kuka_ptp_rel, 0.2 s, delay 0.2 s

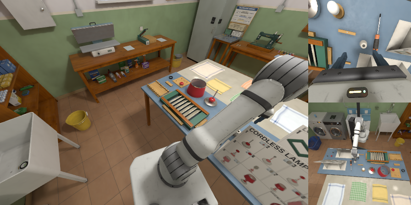R joints 81 37 91 0 52 156, 153 -581 194, 0 -1 -100, -83 -56 1, 80. Torso joints 603. Base. Camera -2 125 772, 63 -21 -75, -32 -95 0

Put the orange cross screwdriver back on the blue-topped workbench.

END
